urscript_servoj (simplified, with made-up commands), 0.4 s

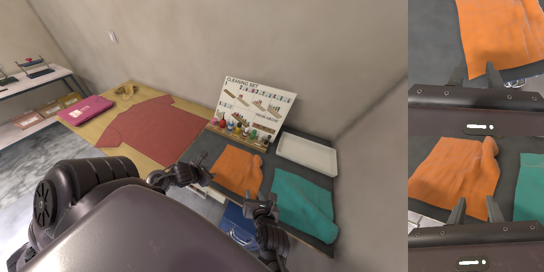R joints -26 11 -36 125 14 -44 -11, 398 9 58, 69 39 -61, 49 -87 0, 37. L joints -45 21 4 140 -17 -50 -153, 365 213 61, 65 -11 -75, -17 -99 0, 37. Torso joints 815. Base. Head 38 48. Camera 113 49 644, 52 41 -75, 62 -79 0
right: servoj([-0.4474, 0.1941, -0.6336, 2.1742, 0.2485, -0.7644, -0.1845])
right: rq_move(170)
left: servoj([-0.7920, 0.3683, 0.0665, 2.4398, -0.3006, -0.8693, -2.6678])
left: rq_move(170)
set_torso([0.815])
set_base([0.000, 0.000, 0.0000])
set_head([0.6667, 0.8407])

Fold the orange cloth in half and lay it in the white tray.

right: servoj([-0.4491, 0.1945, -0.6341, 2.1748, 0.2484, -0.7629, -0.1850])
left: servoj([-0.7984, 0.3851, 0.0368, 2.4371, -0.2507, -0.8660, -2.6936])
